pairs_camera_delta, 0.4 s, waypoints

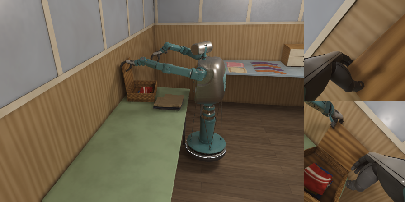R 32 -441 2505, -18 88 44, -98 -21 3, 35, tips 15 22 124, 21 72 125, 4 72 125. L -283 -335 2310, -61 68 41, 78 60 18, 47, tips 15 -16 124, 21 -78 125, 4 -78 125. Base. Camera 1040, -3 -90 -43

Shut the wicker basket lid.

R: position x=+0 y=+1 z=+0 rotation rx=+0.0 ry=+0.5 rz=+0.2 grip=+1 thumb thumb_x=+0 thumb_y=+0 thumb_z=+0 index index_x=+0 index_y=+0 index_z=+0 middle middle_x=+0 middle_y=+0 middle_z=+0 | L: position x=+34 y=+3 z=-5 rotation rx=+0.0 ry=-0.6 rz=+1.4 grip=+1 thumb thumb_x=+0 thumb_y=+0 thumb_z=+0 index index_x=+0 index_y=+0 index_z=+0 middle middle_x=+0 middle_y=+0 middle_z=+0 | base forward=+0 left=+0 turn_left=+0.0
